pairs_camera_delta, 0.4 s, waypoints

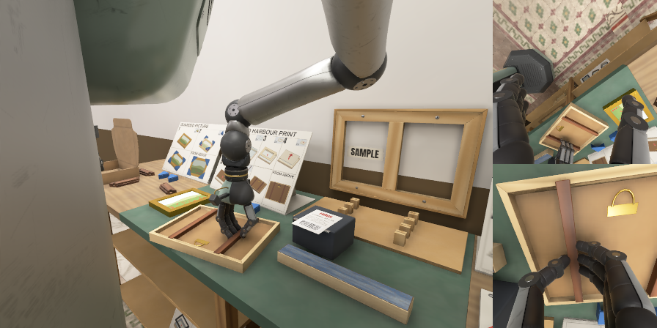R -23 180 675, 2 97 23, -85 -10 51, 10, tips 0 -16 144, 23 10 146, 0 11 146, -23 12 146. L -425 32 653, 0 97 25, -3 -25 97, 126, tips 0 84 140, 23 -82 142, 0 -83 142, -23 -82 142. Base. Camera 368, -2 -97 -24

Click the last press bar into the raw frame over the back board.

R: position x=-1 y=+0 z=-5 rotation rx=+0.3 ry=+10.8 rz=+2.6 grip=-10 thumb thumb_x=+0 thumb_y=+30 thumb_z=-17 index index_x=+0 index_y=-17 index_z=-8 middle middle_x=+0 middle_y=-16 middle_z=-7 ring ring_x=+0 ring_y=-19 ring_z=-9 | L: position x=+0 y=+0 z=+0 thumb thumb_x=+0 thumb_y=-1 thumb_z=+0 index index_x=+0 index_y=+1 index_z=+0 middle middle_x=+0 middle_y=+0 middle_z=+0 ring ring_x=+0 ring_y=+0 ring_z=+0 | base forward=+0 left=+0 turn_left=+0.0
